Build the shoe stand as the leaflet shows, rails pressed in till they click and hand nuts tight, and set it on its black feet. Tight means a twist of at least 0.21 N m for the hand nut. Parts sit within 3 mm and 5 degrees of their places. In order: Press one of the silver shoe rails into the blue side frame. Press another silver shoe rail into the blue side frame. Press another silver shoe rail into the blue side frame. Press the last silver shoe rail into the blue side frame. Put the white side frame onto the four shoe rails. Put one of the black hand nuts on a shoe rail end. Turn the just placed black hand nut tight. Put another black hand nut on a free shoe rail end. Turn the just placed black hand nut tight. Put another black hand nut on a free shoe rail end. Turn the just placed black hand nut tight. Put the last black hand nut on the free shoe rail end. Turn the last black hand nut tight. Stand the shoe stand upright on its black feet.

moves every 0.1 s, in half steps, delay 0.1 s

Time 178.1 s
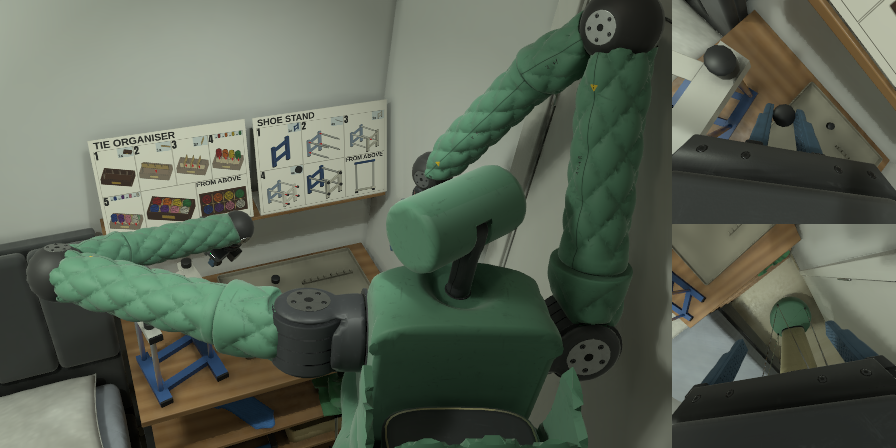C539 R568751534500600500600500504110e619591483 L434820591465587534558491581029e377732475

L426420422497500500500
L420424423494500501500
L412432424494502501500
L409442425494502501500
L403458425492502501500
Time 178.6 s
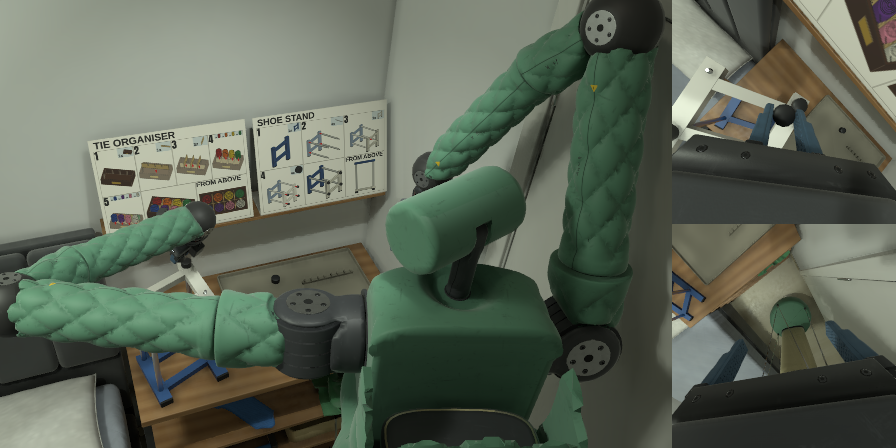C539 R568751535500600500600500504110e620591484 L412801570466588532559494580029e372722441

L404478431492504501500
L411512441493504502500e503488432
L432542457494502501500e502498461
L461552476e500504490
L486546489499500502500
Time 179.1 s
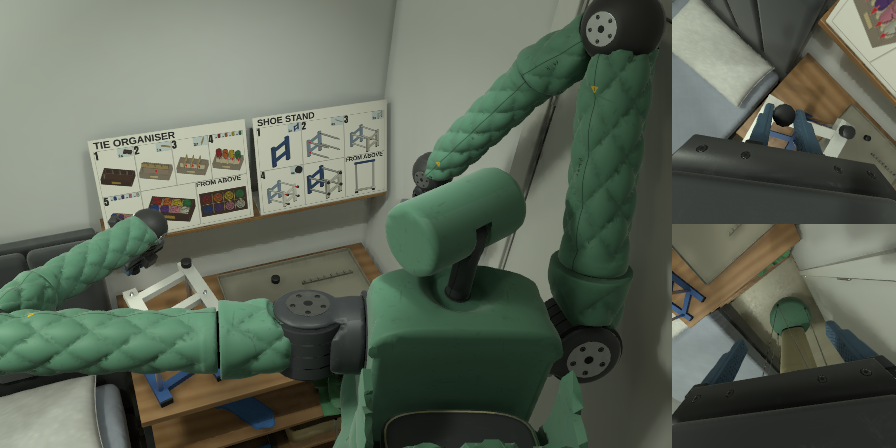C539 R568751534500600500600500504110e620591484 L389803555466590527561499579029e373719424

L501530496
L502514497
L502502497
hold
hold
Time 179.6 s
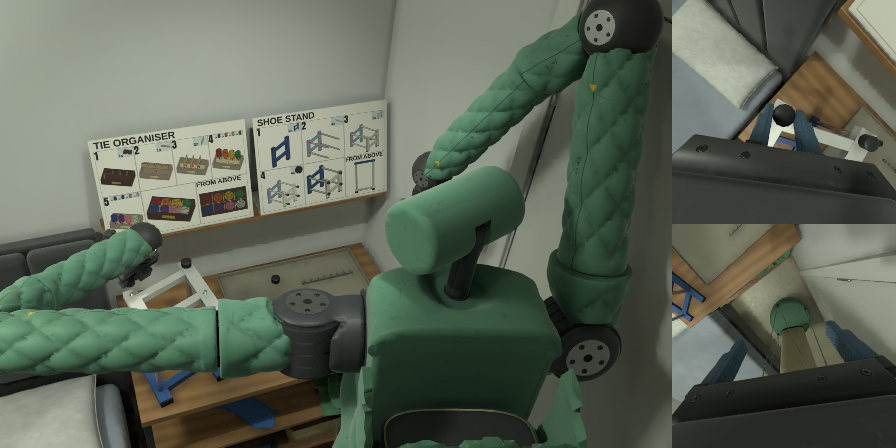C539 R568751535500600500600500504110e620591484 L388810554465590527561500579029e372719424

hold
hold
hold
hold
hold
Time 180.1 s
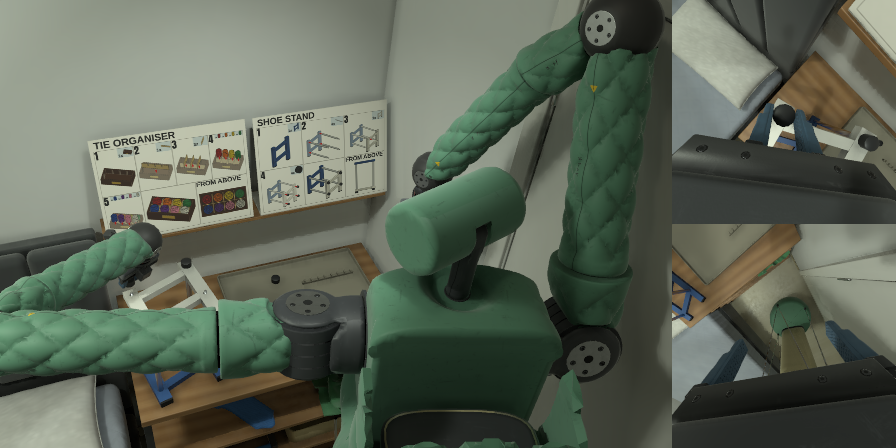C539 R568751535500600500600500504110e620591484 L388810554465590527561500579029e372719425

hold
L504496495
L502500497
L504506498
L504508498
